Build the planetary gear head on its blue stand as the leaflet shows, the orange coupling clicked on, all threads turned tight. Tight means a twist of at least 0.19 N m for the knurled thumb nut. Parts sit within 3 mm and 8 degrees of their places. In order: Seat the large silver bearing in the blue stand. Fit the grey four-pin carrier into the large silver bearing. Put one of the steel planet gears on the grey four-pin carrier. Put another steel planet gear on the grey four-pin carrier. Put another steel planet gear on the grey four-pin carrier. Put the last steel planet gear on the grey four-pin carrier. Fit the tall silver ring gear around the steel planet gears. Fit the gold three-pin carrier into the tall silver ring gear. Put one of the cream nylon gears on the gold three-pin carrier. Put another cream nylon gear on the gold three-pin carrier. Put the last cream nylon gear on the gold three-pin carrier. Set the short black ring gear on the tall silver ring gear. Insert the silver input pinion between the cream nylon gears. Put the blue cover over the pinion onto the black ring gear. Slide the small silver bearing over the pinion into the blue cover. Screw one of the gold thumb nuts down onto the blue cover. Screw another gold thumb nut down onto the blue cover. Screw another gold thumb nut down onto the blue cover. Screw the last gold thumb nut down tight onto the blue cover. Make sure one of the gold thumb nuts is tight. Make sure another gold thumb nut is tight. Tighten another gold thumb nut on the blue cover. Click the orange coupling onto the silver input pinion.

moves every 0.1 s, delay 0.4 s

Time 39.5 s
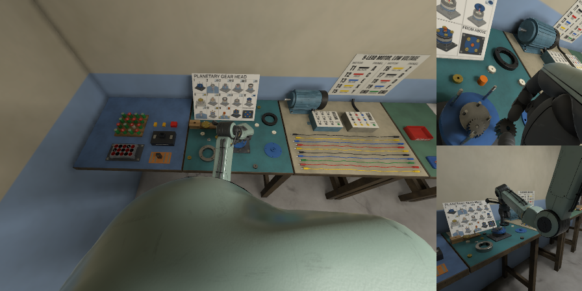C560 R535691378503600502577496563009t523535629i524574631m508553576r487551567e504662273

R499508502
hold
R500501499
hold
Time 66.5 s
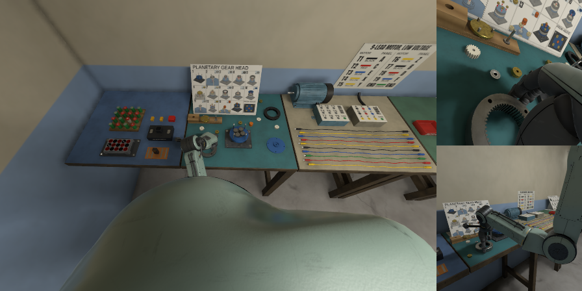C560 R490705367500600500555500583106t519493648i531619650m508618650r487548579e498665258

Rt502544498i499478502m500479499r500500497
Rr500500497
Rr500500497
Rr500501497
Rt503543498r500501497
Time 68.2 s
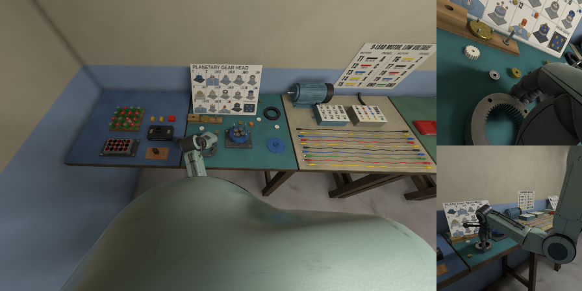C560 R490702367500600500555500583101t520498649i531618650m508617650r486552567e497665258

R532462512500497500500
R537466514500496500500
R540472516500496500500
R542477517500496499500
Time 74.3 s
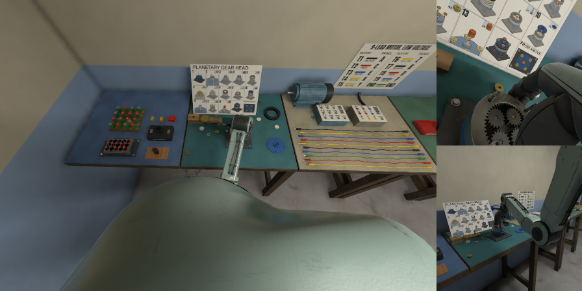C560 R536689385500600500537500593115t520488648i531626649m508626650r486551573e508661276

hold
hold
R500492500
R500484500
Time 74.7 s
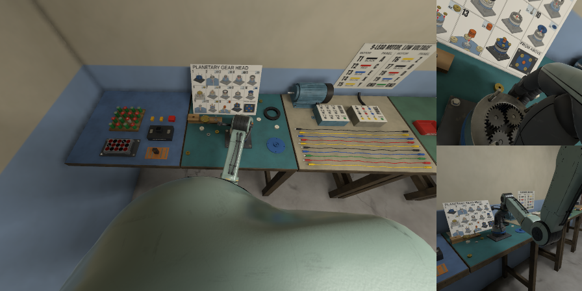C560 R536690385500600500537500593115t520488648i531624649m508624650r487548579e508661276

R499475501
R496470503t500505501i500495501m500498500
R489472509499497500500t500508501i500492501m500494500
R480480515499495500500t500511500i500490500m500491500
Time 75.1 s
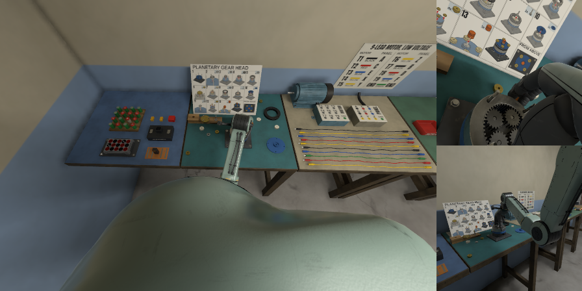C560 R536687385500600501537499593115t520488648i531624649m508624650r487548579e508661277

R469491522500493500500t499511500i500490500m500490500
R462500527500491500500t499510500i500490500m500490500
R459507529500490500500t500510500i500490500m500490500
R459511529500490500500t500505500i500495500m500489500
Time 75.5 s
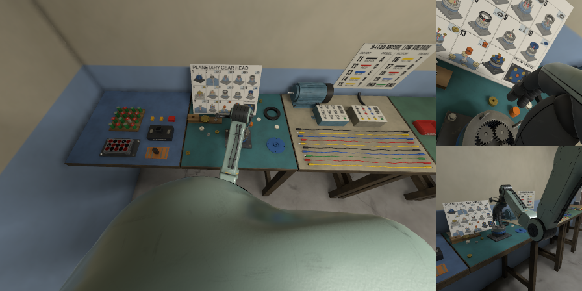C560 R531675388500600500534500594101t520496649i530616650m508618650r487548579e509658284

R460514528500490501500t500504500i500495500m500495500
R460516528501491501500t500503500m500496500
R461518528501491501500t500509500i500495500m500497500r500500499
R461519527501491501500t500499500i500499500m500499500r500500501
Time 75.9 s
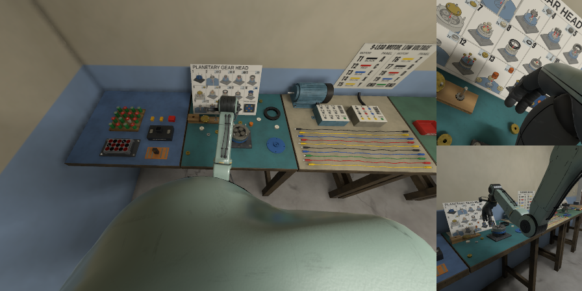C560 R514677401501600499520501598077t520508649i530604650m508605650r487548579e505655292

R463519527501491500500t500502500i500498500m500498500
R466518524501492500500t500498500i500501500m501500500
R475514518502494501500
R484509511502496501500
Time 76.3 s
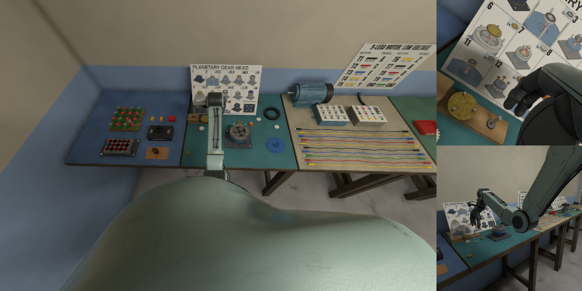C560 R496685413500600499506501600067t519514649i530600650m508601650r487548579e500650301

R493504505
hold
hold
R501506500
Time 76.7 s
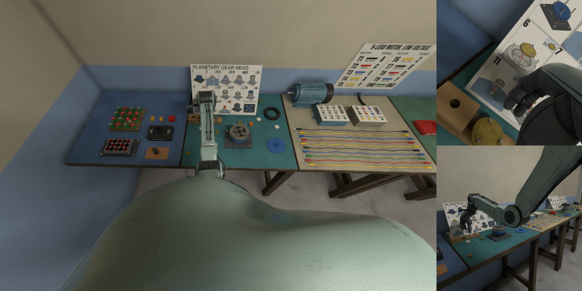C560 R485691421500600499496501600069t519512649i530601650m509601650r487548580e497646307

R501513500
R501520500
R501523500t500501500i500498500m500498500
R500520499t500505500i500495500m500495500
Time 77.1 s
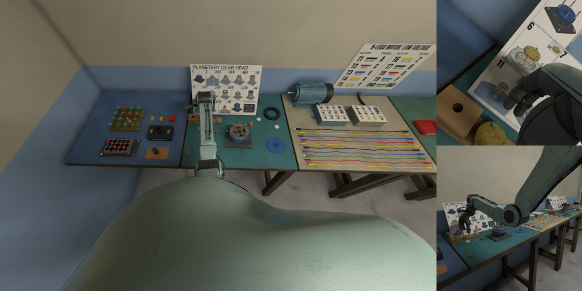C560 R485692422500600500496500600069t519512649i530601650m509601650r487548580e496646307

R500514499
R500507500t500504500i500495500m500495500
Rt500504500i500495500m500495500
Rt500504500i500495500m500495500
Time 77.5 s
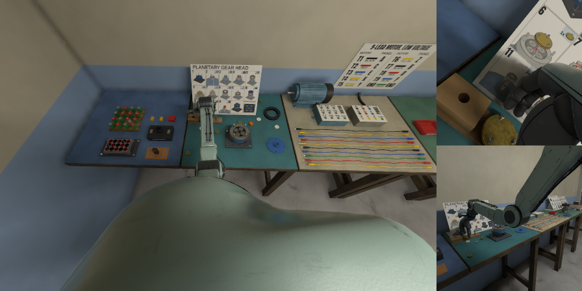C560 R485701422500600500496500600066t519513649i530599650m509599650r487548580e497647306

R500499500t500504500i500495500m500495500
Rt500504500i500499500m500495500
Ri500499500m500499500r500500499
Rt501511499i500496500m499497499r500500497
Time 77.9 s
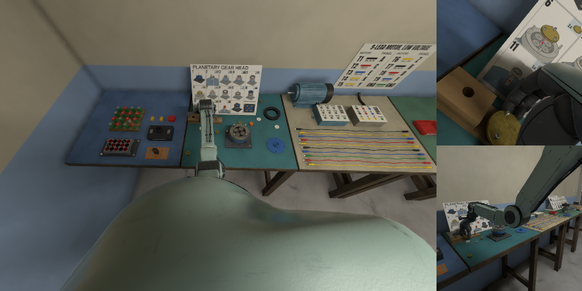C560 R485703422500600500496500600055t520519649i530593650m509592650r487548580e497647306

Rt501517497i499492499m499493498r500500496
Rt501517497i499491499r500500496
Rt501519496i499489498m500489497r500500496
R500498500t501518497r500500497
R500493500r500500497
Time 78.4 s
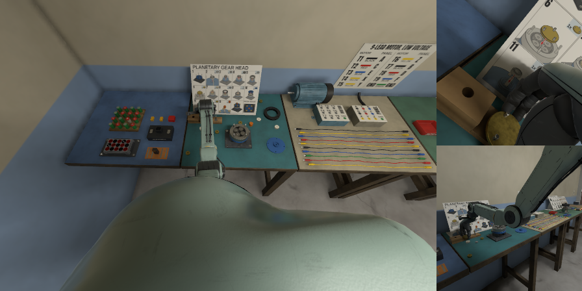C560 R485703422500600500496500600052t520520649i531592650m508591650r487548579e497647306

R502486499m500490498r500501497
R509479494500501500500
R517473488r500501497
R526469481500502500500
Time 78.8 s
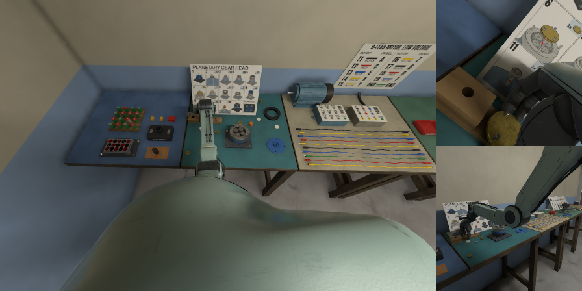C560 R485703422500600500496500600050t520521649i531591650m508590650r487548574e497647306

R533468476499503500500r499501498
R536469475499503500500
R537470474499503500500r499502499
R538473473499503500500
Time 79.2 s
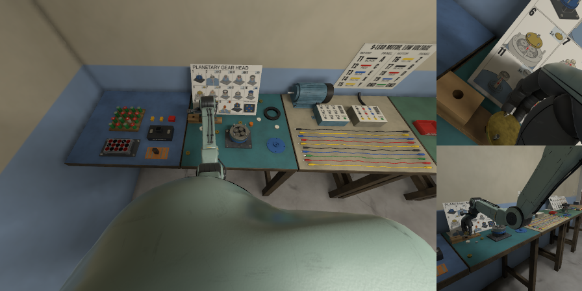C560 R489695419500600501497499600050t520521649i531590650m508590650r487549570e498649303

R538475473499502500500
R540479471499502500500
R541482471499503500500
R541491471498503500500
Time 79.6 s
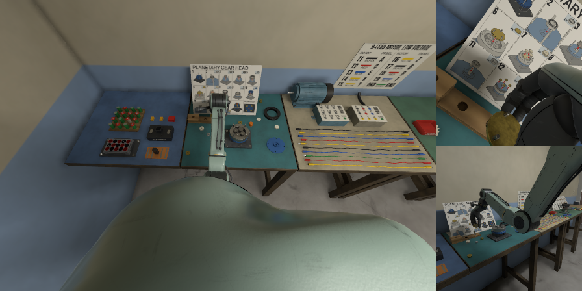C560 R504681408500600501502499600050t520521649i531590650m508590650r486551568e503653296

R539500472498503500500
R531513478499503500500
R522524485
R511525492
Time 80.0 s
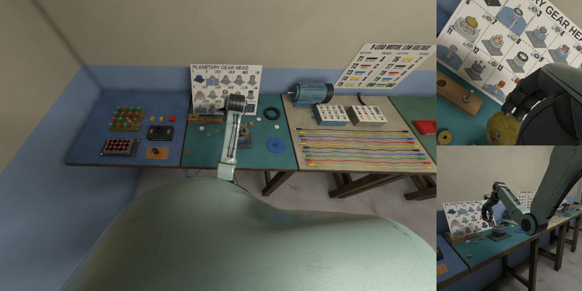C560 R521671396500600501506499600050t520521649i531590650m508590650r486552568e509656290

R504519497
R501511499
hold
hold
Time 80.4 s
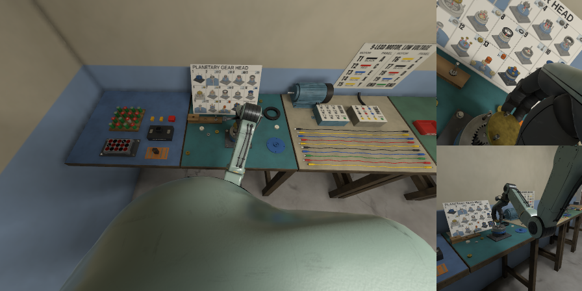C560 R535678385499600500509500600050t520521649i531590650m508590650r486552568e513659282

hold
R499501500500500499500
R499503501501500499500
R500504500
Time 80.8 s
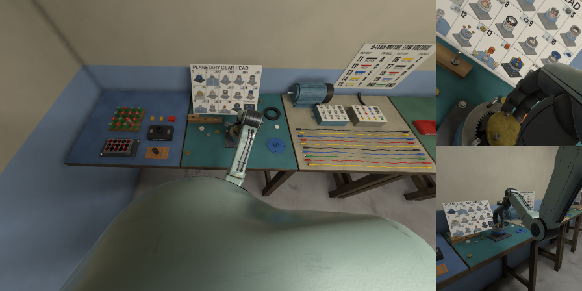C560 R536682385500600500509500600050t520521649i531590650m508590650r486552568e512660280

R500504500
R500503500
R500502500
hold
